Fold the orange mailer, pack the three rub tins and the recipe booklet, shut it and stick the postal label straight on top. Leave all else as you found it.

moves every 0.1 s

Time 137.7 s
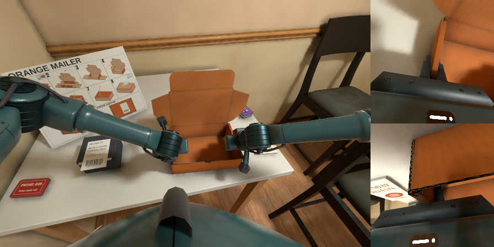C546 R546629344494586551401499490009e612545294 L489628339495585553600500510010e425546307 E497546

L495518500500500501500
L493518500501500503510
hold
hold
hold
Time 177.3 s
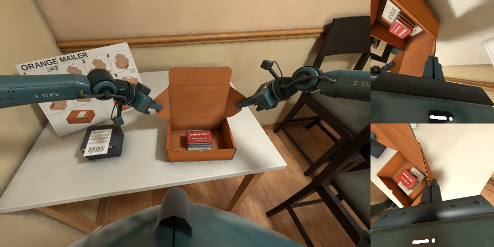C546 R550593363445572542562502578002e621530282 L480594360552572547431502573002e394534291 E497546

R496502496499520499500e492468503 L505500496499481501500e508490505
R497502497499517499500e489472505 L505501498499483501500e508499508
R497502498498515499500e491482505 L505501498498484501500
R497502497498515499500e496498504 L505501498498485501500
R495503497499519499500e501515504 L506501497499481501500
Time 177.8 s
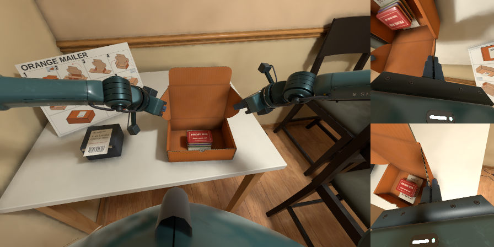C546 R548593361459573555581502558002e618519283 L482594358536572559414502550002e398533294 E497546

R494503497499525499500e500525508 L508500497499476501500
R494503498499527499500 L509500498499474501500
R494503499499528499500 L509501499499473500500
R493502500499528499500 L509501499499473500500
R493502501499528499500 L509501500499474500500
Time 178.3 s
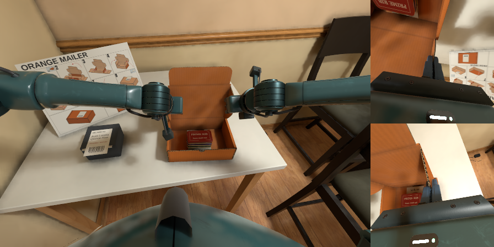C546 R543593359490573568599501514003e613527292 L487593357502572569400500503002e414536303 E497546

R495502502499524499500e469498526 L508501500499478500500
R497503502499520499500e472497521 L506501500499482500510
R499503502499515499500 L503501501499492500500
L498501500499507500521
L494500500500520499500e471495491
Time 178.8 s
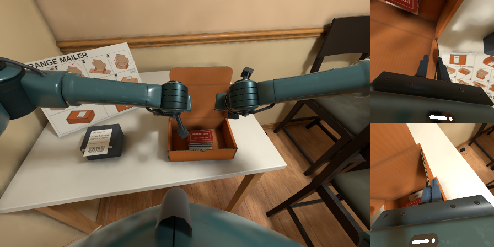C546 R540593359511573568599500485002e602526300 L489594357488573567402499483021e423538306 E497546

R501502500 L491499500500527499511e459493485
L490498499500530499500e454493480
L489496497500530499500e455494477
L485489495500530499500e456489473
L481484490500530499508e458486469
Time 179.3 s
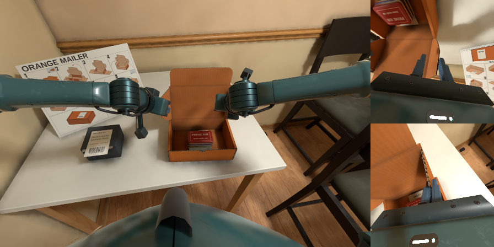C546 R540594360511573568599500484002e601527301 L481591355529573562409501541036e400534296 E497546

L480482491500528499500e463483468
L481485496500525499500e475480474
L482487500500523499500
L488494505501522497500
L496502511502521494505e493526497
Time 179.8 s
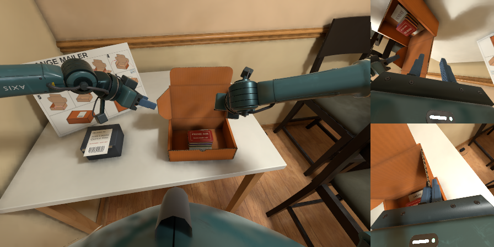C546 R541593360511573568599500484002e602527301 L473584355556570543436504577044e387527283 E497546

L499506514503521493500e497543502
L498507514504522492500e501546502
L498506513504523492503
L498506514504524492500
L498506514504524491503
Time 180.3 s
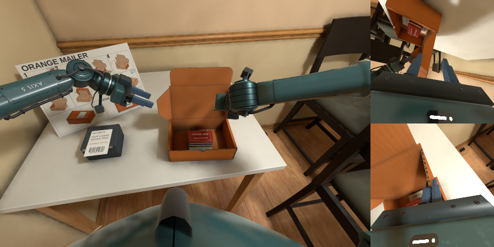C546 R541594360511573568599500484002e602527301 L472588363580558518474506596051e390548287 E497546

L497507513504524491500
L498505510504518493500
L499502505502509496500
hold
L500501500
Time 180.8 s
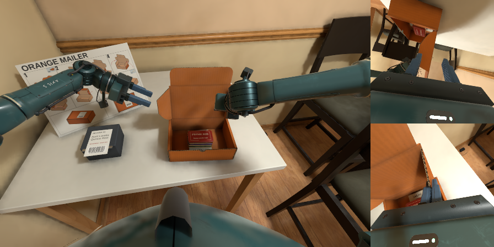C546 R541594360511573568599500484002e601527301 L471589366587549502496504600051e401555294 E497546

hold
hold
L515500504501500500500
L530500507501501500511
L532500504
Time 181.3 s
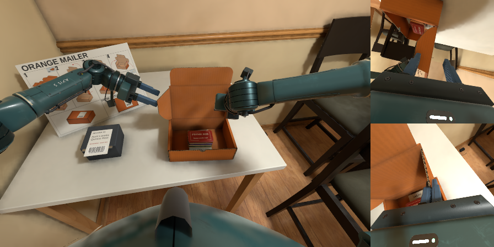C546 R540594360511573568599500484002e601527301 L479589368587550501497503600062e404556296 E497546

L524500499501500501509
L521500498
L520500499500500500494
L520500501
L520500501500500500482
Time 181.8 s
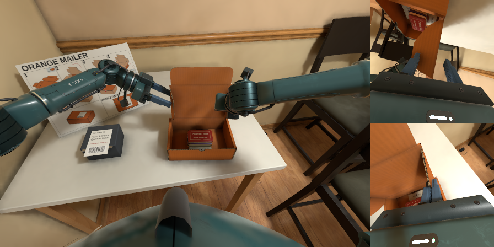C546 R541594360512573568599500484002e602527301 L490589367586550501497502600056e409556299 E497546

L518500502
L517500503500500500473
L513500504
L511500503500500500474
L507501502
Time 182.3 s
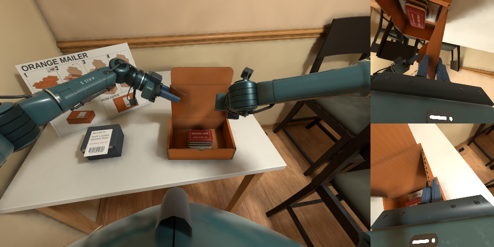C546 R541594360512573568599499484002e601527301 L497589368586550501497502600015e414556301 E497546

L505501501
R500502501499500500500
hold
L500500500500499500494
L500500500500499500494
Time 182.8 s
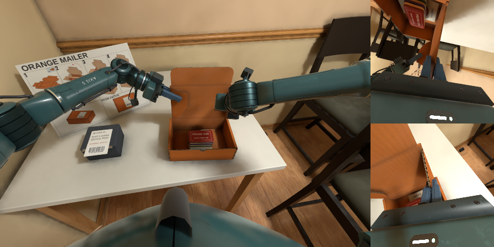C546 R541594360512573568599499484002e601527301 L498589368586550501497503600008e415556302 E497546

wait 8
L500500502
hold
hold
R505503502500493500510
R510503504500485500523
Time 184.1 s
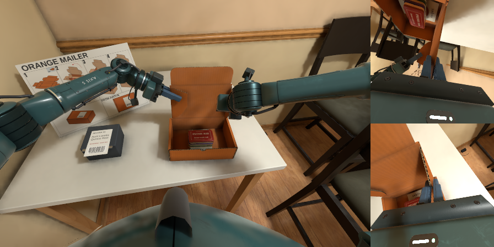C546 R542595360507573568600499491012e604527299 L498589368587550501497503600008e415556301 E497546

R512501504500478501500
R511498502500473501516
R511496500500471501500
R512494497500471501500
R513491495500474501500 L500501501
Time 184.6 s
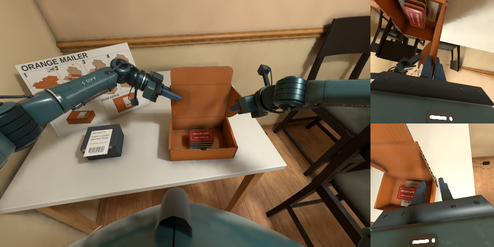C546 R549593360472573562592501540032e619527284 L498589368587550501497503600008e415556301 E497546

R514487494500478501500e514488476
R514486494500481500508e510488480
R514487497500482500500e510500483
R514490499500482500500e511512485
R514491500500482501500e509517489
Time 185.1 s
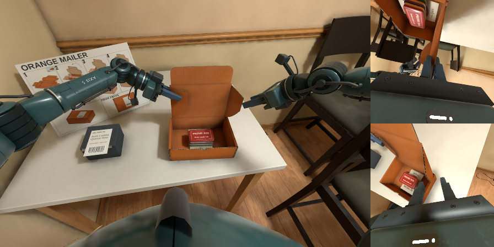C546 R556586358453572551575501567040e626526273 L498589368587550501497503600008e415556302 E497546

R511494502501480502500e504517497
R505500508502478505500e498518508
R501504514503476508505e492519518
R499505516503475509500e487518524 L500500501500500500500
R500505515503476509507e483518530
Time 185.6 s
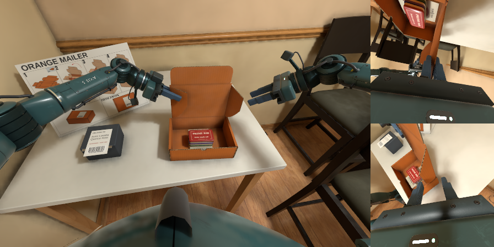C546 R559586364427563525537505593049e624536278 L498589368587550501497503600008e415556302 E497546

R500505514504476509500e477518531
R501505514504477509500e471517533
R502504513503480508500
R502504511503482507500
R492503506502488504500
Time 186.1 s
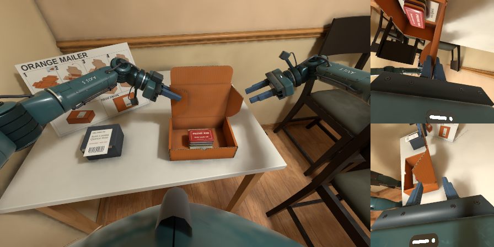C546 R560588370414551499501503600049e607545297 L498589368587550501497503600008e415556302 E497546

R478502502500495501514
R474501498500499500500
R476500495500501500515
R480500495
R480500497500500500494
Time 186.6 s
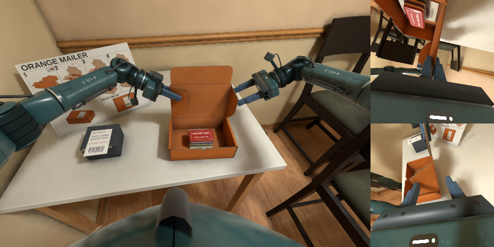C546 R546589369413550496497503600066e605546298 L498589368587550501497503600008e415556302 E497546

R481500499
R481500500500500500481
R482500500
R483500501500500500474
R485500502
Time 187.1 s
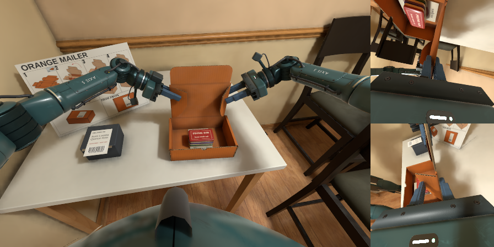C546 R538589369414550496496503600036e603546300 L498589369587550501497503600008e415556302 E497546

R488500503500501500475
R492500502
R494500501500500500481
hold
R498500499
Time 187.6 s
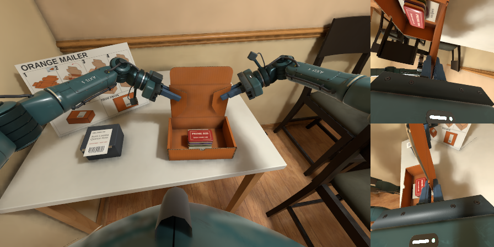C546 R534589370414550496497502600007e602546301 L498589368587550501498502600008e415556302 E497546

hold
R498500499
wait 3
R499501499505501501500e507497495 L503501500505498500500
R501501498511501501500 L504501499511498500500
R502503498516501501500 L506503499516498500500
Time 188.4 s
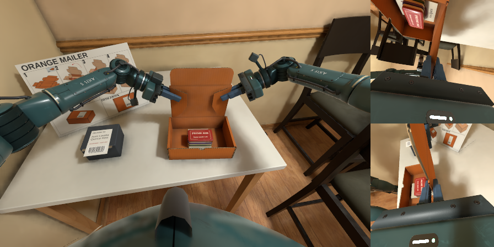C546 R535589369413550498496497600007e604545299 L498589368586550503498497600008e413556300 E497546

R503504498518501501500 L506504499519499500500
R503506498520501501500 L507507499521499500500e486506491
R504508499521501501500 L507509500522498500500e487507491
R504510500521501501500 L507511501521498500500e491513491
R503512501521501501500 L507513501521498500500
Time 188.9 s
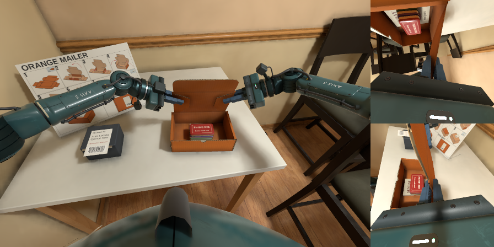C546 R537591369413546518496458591007e613549291 L501591367586545522498458591008e406560296 E497546

R503514501520501501500 L506515502521499500500
R503514501519501501500 L506515503520499500500
R503513502516501501500 L506515503516499500500
R502512502512501501500 L505513503513498500500
R501508502506500500500 L503510502
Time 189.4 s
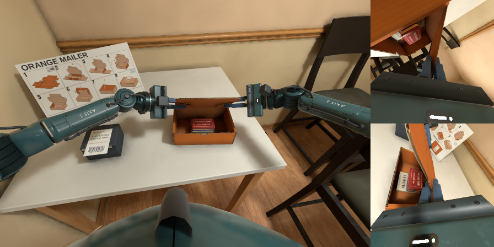C546 R539596369413536532497430571007e617557285 L503596368586536537498430572008e405569292 E497546

L502506502502499499500
R499503501
R499503501499501501500
hold
hold
R499503501499501500510
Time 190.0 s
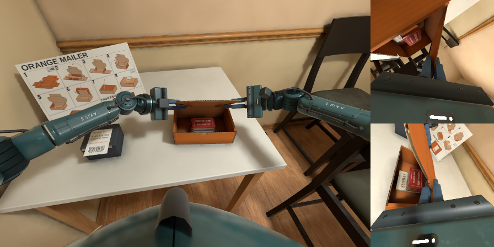C546 R539597369413536533497429570007e617558285 L503597368586535537498429570008e406570292 E497546

R499503501499501500509
hold
R500500500 L500505501499499500500
R501500499499500501504
R506498498
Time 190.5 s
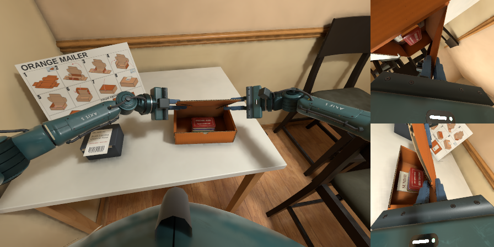C546 R539597369413536533498429571017e617558285 L503597368586534538498429570008e406570292 E497546

R514495495500500500500
R523490492
R528487491500501499508
R523480495500506495500e516478484
R514473501500511489509
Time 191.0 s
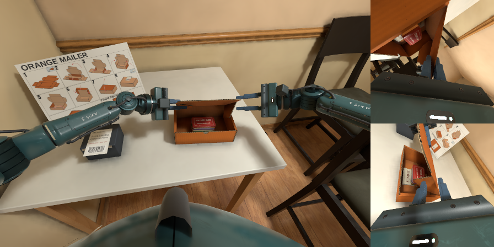C546 R550591365415539536498429571029e623552277 L503597368586534538498429570008e406570292 E497546

R505471505500514486500
R498473507500515485507
R491478505500514486500
R485482501500513488500
R482486499500512489506
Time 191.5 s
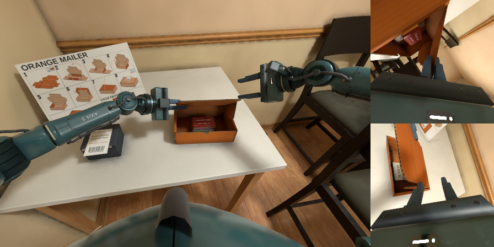C546 R549578367437556554498429571044e625533277 L503597368586534538498429570008e406570292 E497546

R480488497500512489500
R476489494500513488500e484483519
R472490493500513488506
R468489492500515486500
R464488491501517484500
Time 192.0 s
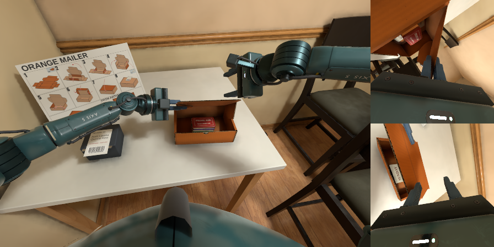C546 R533572363469568566498430571056e614522289 L503597368586534538498429570008e406570292 E497546

R464495489501517484500
R470505487500516485500e441480534
R484515486500510491500e462491520
R496525485
R501532490500500500503
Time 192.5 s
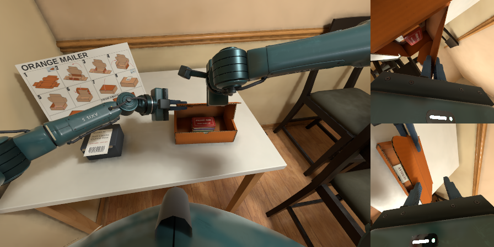C546 R521575356498570571499429570056e593516303 L503598368586535538498429570008e406570292 E497546

R501536497499500500503
R501535504499500499500
R501531510
R501527515 L502497498
R500522518
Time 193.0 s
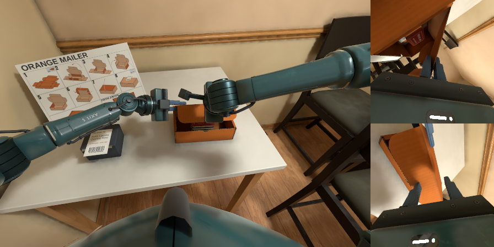C546 R521591358499571571498429571058e591524306 L503599368585535539498429570009e406570292 E497546

R500514516
R501508512e496502502
L502499498
R501501504
hold
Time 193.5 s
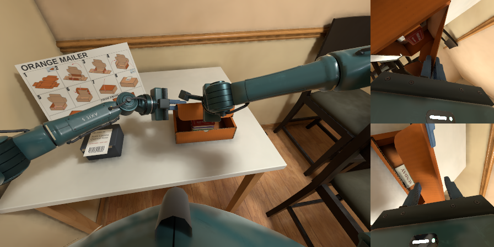C546 R521594362499571570498430571059e589526307 L503598369585535539497428570008e406570292 E497546

hold
R502506507500495501497 L502505495502501500500
R503513511498491500494 L502508493506501500500
R503517508497494500500 L502512491510501501500
R502517502496498500500 L501515489513501502500
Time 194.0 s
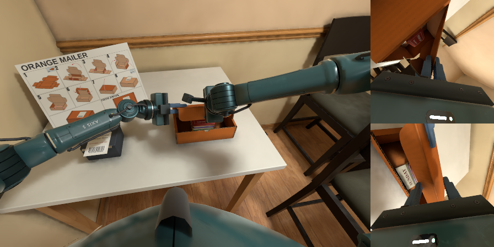C546 R521600364493574567492432573053e591528307 L503600367585530543498420560008e405573289 E497546

R502517499496500500500 L501517489514501502500
R502515498497500500497 L501519490514501502500
R501511498498500500500 L501517492511501502500
R501506500 L501515493508501502500
R500502501
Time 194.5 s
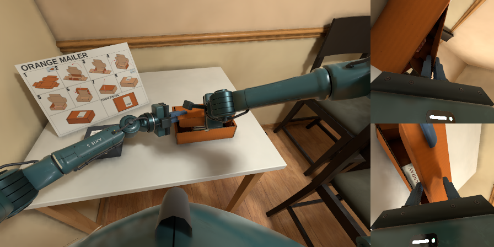C546 R522606362493577563492436577052e590531307 L504605364584521549499408540008e407585281 E497546

L500508496500501501500
hold
L500507497
hold
R501499501500499500500
R503500493495497500500
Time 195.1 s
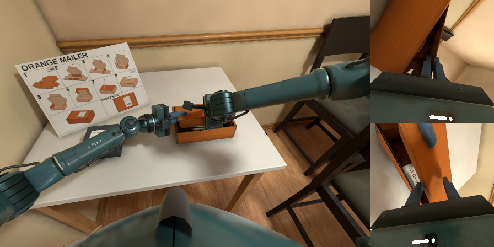C546 R522606362493577564492436576051e590531307 L504606364584520550499408539008e408586281 E497546

R505500486489496499505
R504500488485497498500e500486498
R502500494484499498500 L500505497498501501512
R500500497489500499500
hold
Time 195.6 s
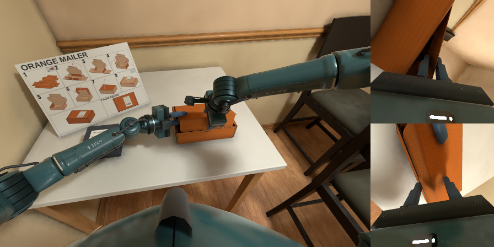C546 R523606357494590544487456589056e591526307 L504607363585521549500408540020e407586280 E497546

L500501500
R501500500499500500504 L498500499499500500500
R501499499492500499500 L488498493
R501498497486500498506 L476495486
R500498496484500497500 L470492483
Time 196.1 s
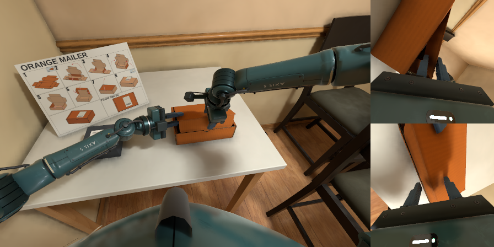C546 R523606357495593536486463592057e589526307 L500606361585522549501409541020e402585277 E497546

R500498497486500498500 L471490485500500500503
R499499499492500499500 L477489494
R500503499 L484487503
R500509497 L492491504
R501514496 L498497502
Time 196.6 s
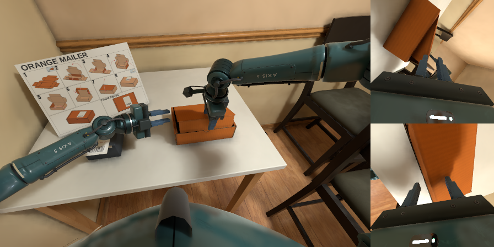C546 R523606355497598521486479597063e586527309 L487600357584522549501409541023e394581272 E497546

R501517496
R501518497
R500515498
R500512499
R500510500
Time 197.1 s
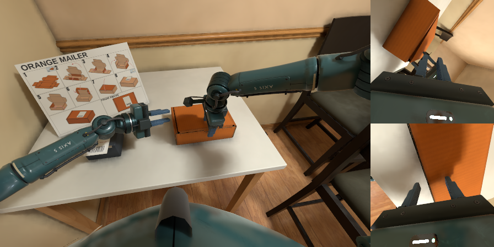C546 R524614354497598521486479597063e586531309 L488600357585522549501409541023e394581272 E497546

R500508500
R500505500
Re497498501
hold
hold
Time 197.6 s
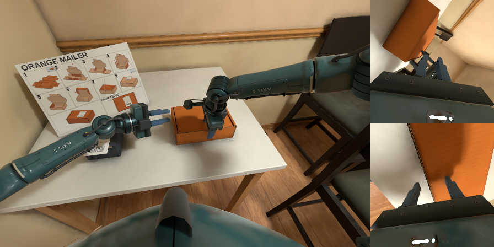C546 R524616354497598521486479597062e585531310 L488600357585522549501409541023e394581273 E497546

hold
hold
L500500500
L500500499
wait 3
R500495500 L490489505495499507500e489473511
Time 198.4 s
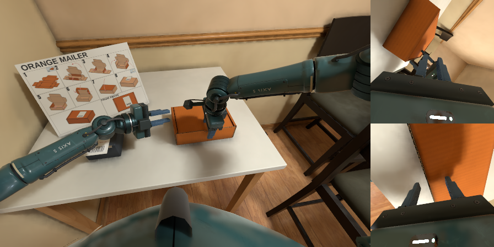C546 R524616354497598521486479597063e585531309 L488600357585522549501409541023e394581272 E497546

R500489500 L479478510489498514500e480447520
R500479501 L471472512486497518500e482440520
R499470500500500500491 L469472511485497520503
R485466502506504500500 L468470512485496521500
R466469505514510499489 L468473512484496521500
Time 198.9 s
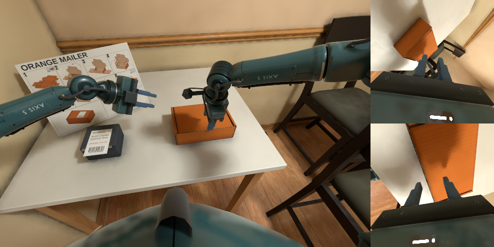C546 R521604354498597524488475596054e585525308 L473586363568559543526426562026e387554282 E497546

R453474506518514498500 L468477511484496521500
R450478506520515498492 L467480511485496520500
R452484506520515499500 L468481510485497520500
R452489506520515499493 L468481510485497521503
R454494505519515499500 L468481509484497521500
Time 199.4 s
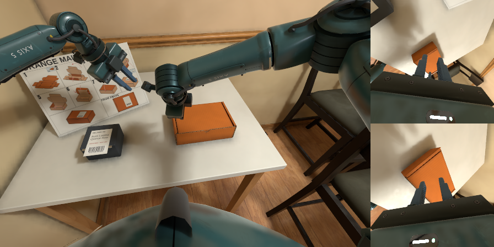C546 R498594357510584553509446584033e557519312 L457576369540588527542456579026e396537292 E497546

R458495504518513499500 L467481509484497521504
R471495502513509499500 L468481509485497521500
R489498500 L469481509485497520500
L479486506490498514500
L492494502496499507500
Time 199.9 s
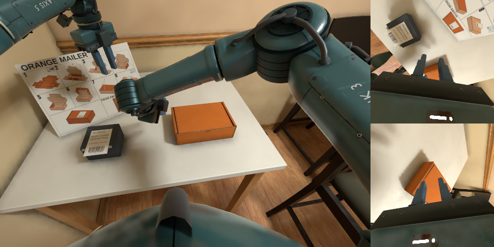C546 R483592359521571568521429567031e539521310 L439564374502600501546498589030e416524303 E497546

R499500500 L498502500499500502500
L500502500
hold
hold
hold
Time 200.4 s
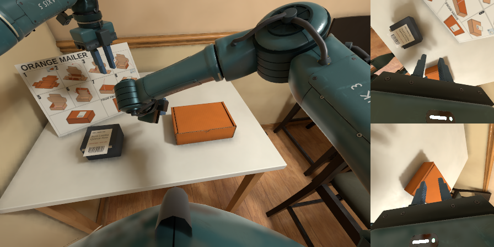C546 R483592359521571568521429567031e539521310 L438564374500600500546500589030e417523303 E497546

B499500502
B496500510
B491500525
B485501540
B480501553
